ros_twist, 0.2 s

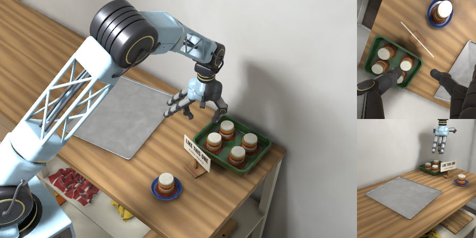R 770 24 1082, 0 1 -100, -63 78 1, 64, tips 0 -45 176, 30 125 157, 0 43 178, -30 125 157. Base. Camera -40 -786 2195, 46 54 -70, 76 -64 1

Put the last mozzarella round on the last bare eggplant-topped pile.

finished: true
